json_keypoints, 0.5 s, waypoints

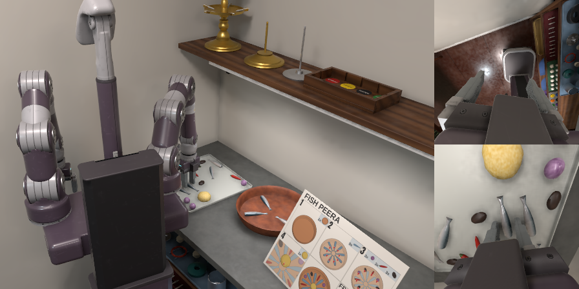R 330 -402 22, 0 1 -100, -33 95 1, 35. L 294 128 136, -1 0 -100, -26 -97 0, 94. Base. Camera -1173 246 1118, 78 -40 -48, -45 -89 3
{"right": {"points": [331.1, -403.0, 142.4, 339.5, -428.3, 22.1, 321.5, -376.0, 22.6]}, "left": {"points": [294.4, 128.3, 256.4, 278.7, 73.2, 136.5, 308.5, 183.2, 136.2]}, "base": [0.0, 0.0, 0.000]}

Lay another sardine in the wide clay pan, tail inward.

{"right": {"points": [330.6, -403.0, 139.0, 336.9, -420.0, 18.9, 324.7, -384.7, 19.0]}, "left": {"points": [294.0, 128.2, 256.4, 278.3, 73.1, 136.6, 308.2, 183.1, 136.3]}, "base": [0.0, -0.1, 0.000]}
